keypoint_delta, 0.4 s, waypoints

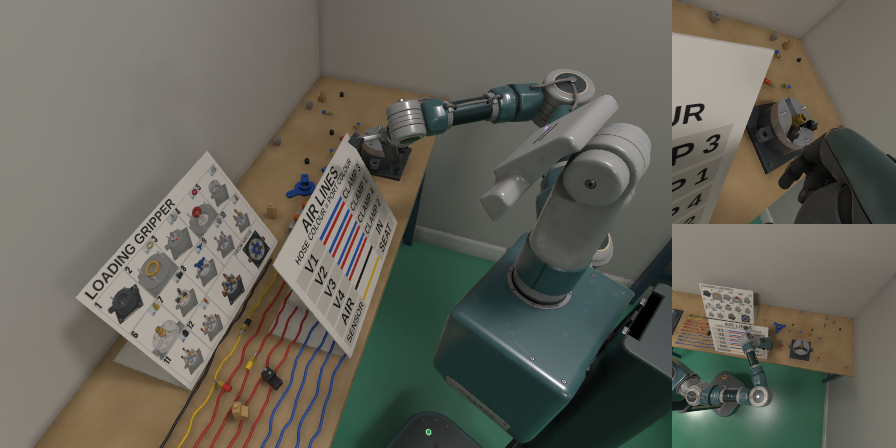R 136 690 845, 18 98 5, -20 -1 98, 20, tips 15 22 124, 15 71 125, 6 43 74, -10 40 66, -22 39 59. Base. Camera 884, 0 73 68, 100 0 0

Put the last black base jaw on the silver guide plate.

R500500500499500504501500496t500500500i500500500m500500500r500500500l500500500 B447614495
